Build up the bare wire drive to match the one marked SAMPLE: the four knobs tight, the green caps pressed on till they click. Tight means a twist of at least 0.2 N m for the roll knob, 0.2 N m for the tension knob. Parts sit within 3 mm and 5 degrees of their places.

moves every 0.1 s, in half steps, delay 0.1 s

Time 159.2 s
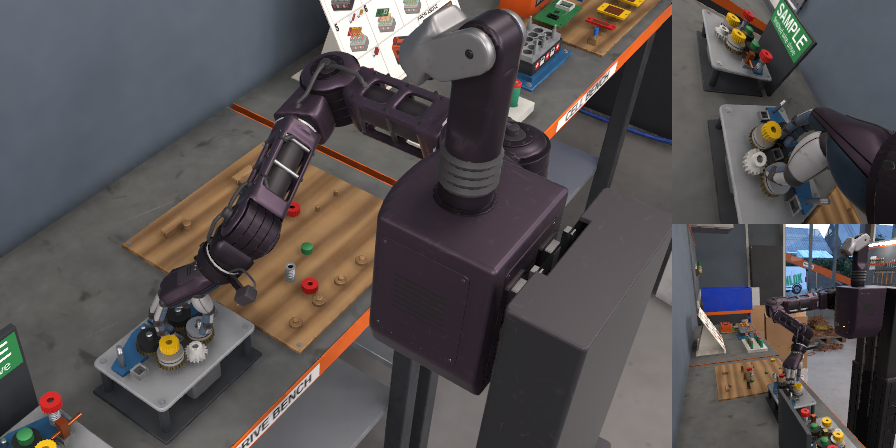C542 R451747469500600499400500494037t513516604i520566605m506564606r492534556l482533549e501686530

R521500440i500494500
R503500424i502497500e458508452
R483502434i502503501
R468506453i501504500
R462506494m502511503
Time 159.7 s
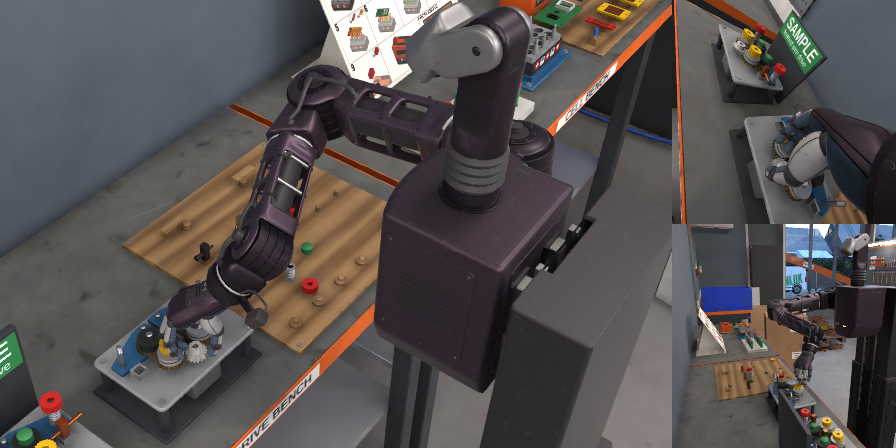C542 R453746457499600500400499495029t513516604i520559605m504555603r492534556l482533549e495687523

R466504534i500503500m502509502
R485500557m500502500
R502500567
R519500553m498495499
R531500531i498494500e527494529
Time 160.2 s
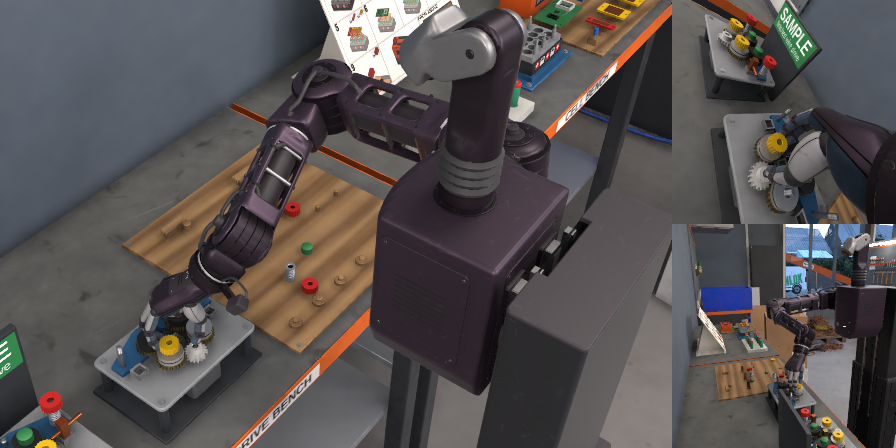C542 R448747466500600499400500494038t513516604i521569605m505565605r492534556l482533549e498687527

R537498496i499492500e507496507
R531498463i500493500
R518500440i500497500
R502500425
R483502434i502505500
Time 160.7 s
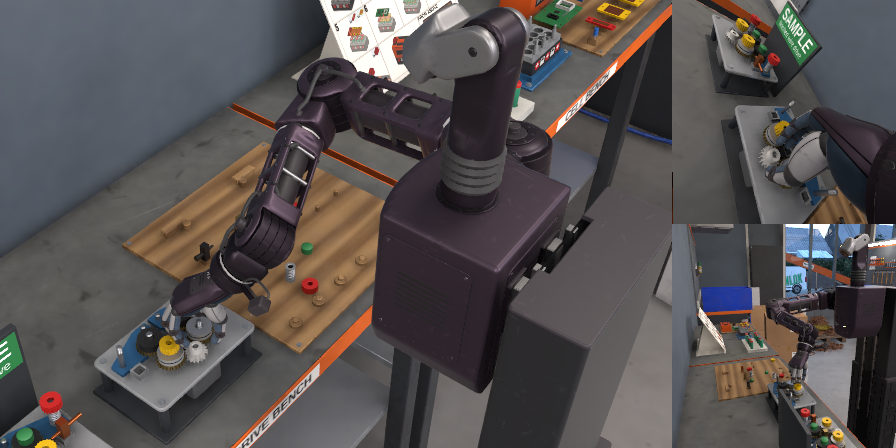C542 R454747464499600500400499495030t513516604i519557605m503559604r492534556l482533549e500687528

R468506453i501504500m502507503
R462508494m502511504
R467504536m502509503
R485500560m501501500e526484534
R503500568e536484545
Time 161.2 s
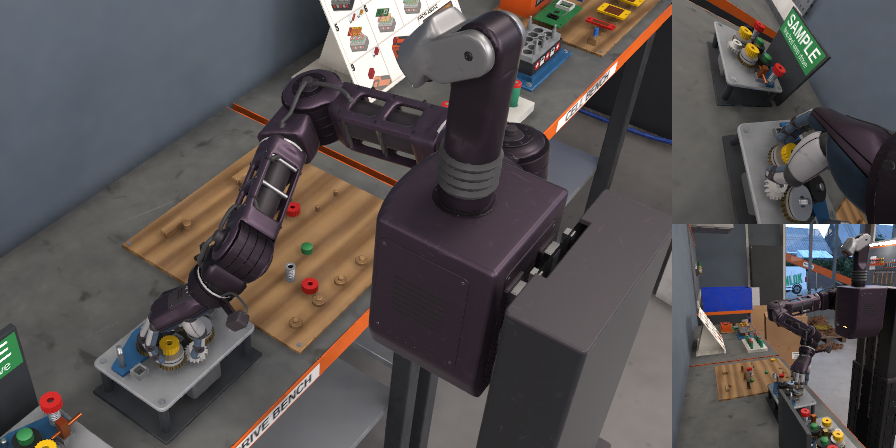C542 R447747460500600500400500494036t513516604i520562605m507568607r492534556l482533549e495688523

R519500556m499495498e536486543
R533500532m499497499e530494532
R537498496i499492499
R531500460i499496500
R515502437
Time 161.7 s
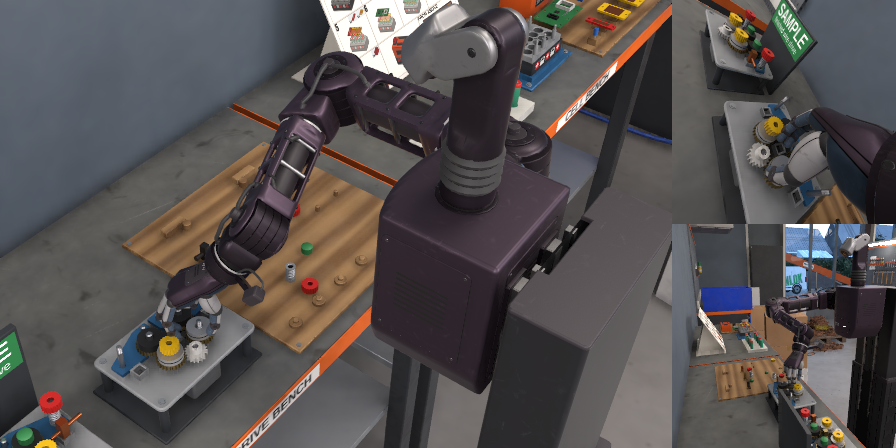C542 R453747468500600500400500494034t513516604i519561605m505562605r492534556l482533549e502686531

R497502423
R480502431i502506501m501502501
R466508452m502509503
R462508494m502512504
R469502537
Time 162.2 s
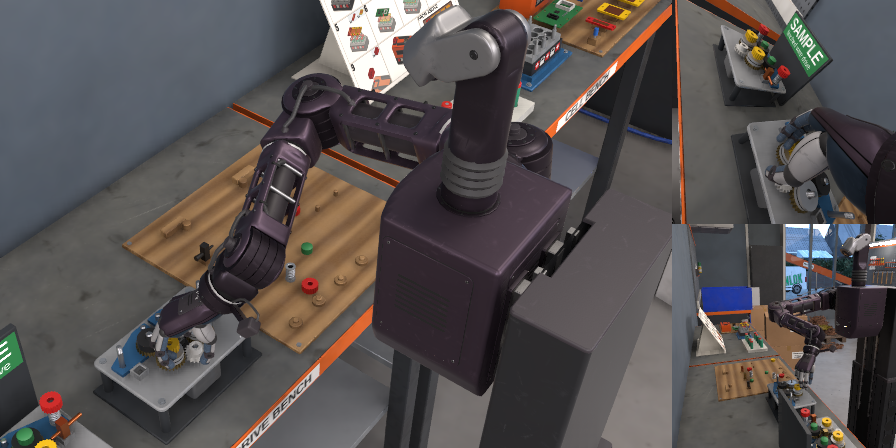C542 R450748455500600500400500494033t513516604i520562605m505562605r492534556l482533549e494689521

R488498563m501500500e528480539
R506498571m499497499
R522500556m499494499
R533500532i498493499m499497499
R536500494i499493499m500499500
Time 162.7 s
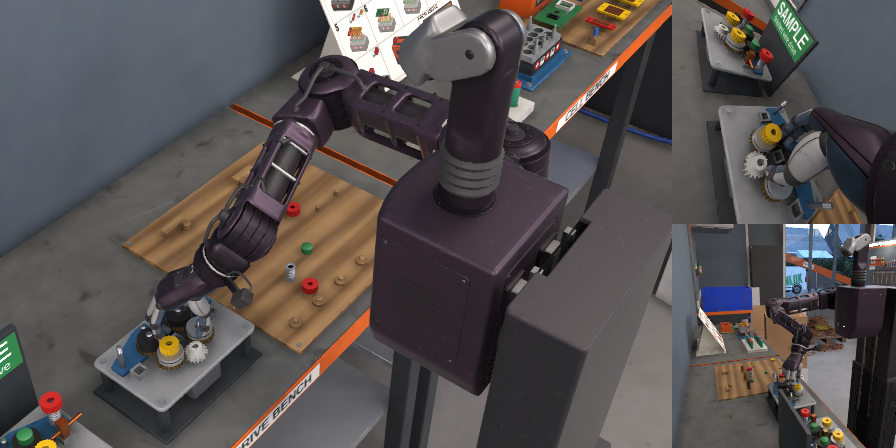C542 R449748469500600499400500494036t513516604i520565606m505562605r492534556l482533549e501687530

R530500459i500498500
R513500434m500501500
R496500419i502503501e451508444
R479502427i502507501e455506446
R465504448m503510503
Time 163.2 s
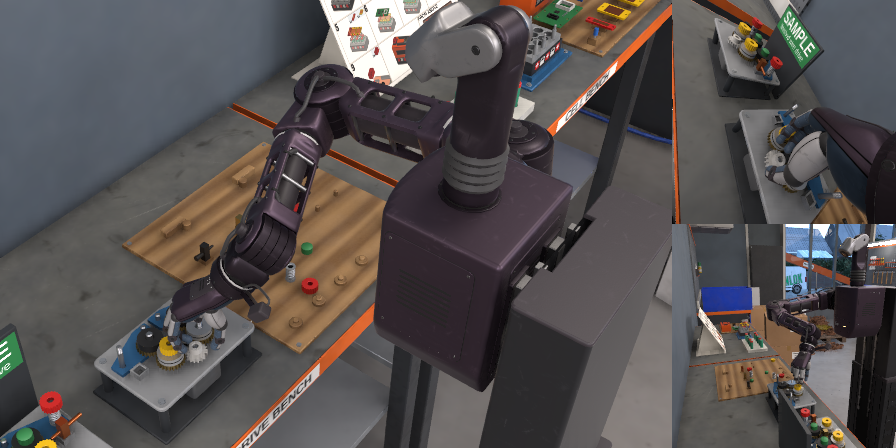C542 R454747460499600499400499495029t513516604i520561605m504554602r492534556l482533549e498689526

R456508494500490497500m502512504
R456504538499476499500m501504501
R470502550500456500500i500499500m499500500
R486500529500436500500e520460531
R497498506500424500500m499498500e509442519
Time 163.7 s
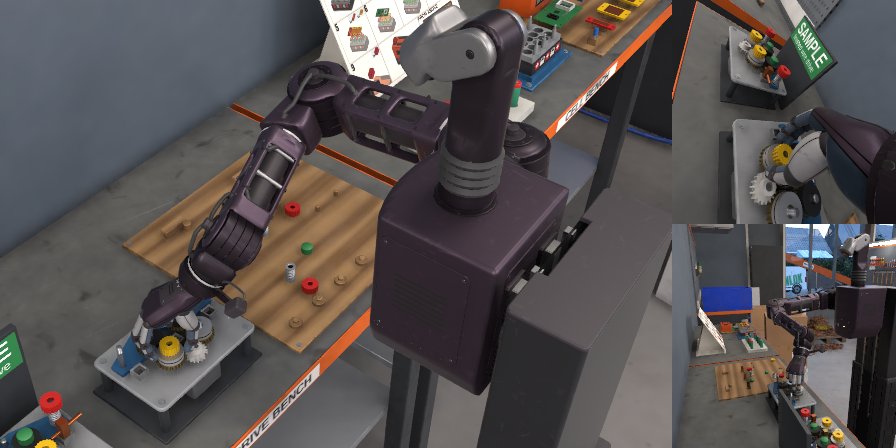C542 R445748462501600500403501474035t513516604i520563605m505564606r492534556l482533549e497687525

R499498496500418500500m500499500
R499498496500420500500e495452494
R496496498499426501500
R499500499499436501500e501526501
R500500497499460501500
